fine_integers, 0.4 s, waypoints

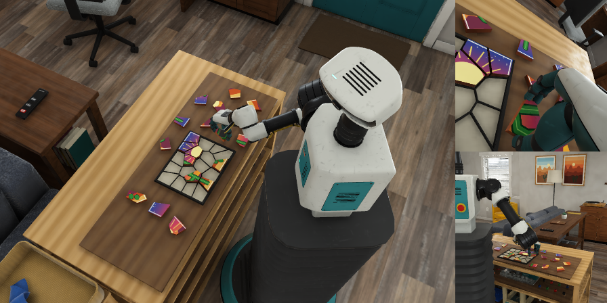R 269 -432 81, 1 -1 -100, 70 -71 2, 54, tips 15 7 125, 24 74 125, 7 78 125, -10 41 57, -21 41 52. Base. Camera 299 522 1428, -3 -54 -84, -100 4 2
26870,-43168,8069,28889,11880,105,5398,1520,745,12464,2392,7440,12542,655,7846,12518,-984,4126,5696,-2145,4085,5165,0,0,0

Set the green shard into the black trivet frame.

31713,-38138,8074,25189,18567,172,3902,1620,2054,12356,2357,6939,12448,649,7119,12357,-1039,4170,5668,-2122,4118,5078,-17,-62,-9
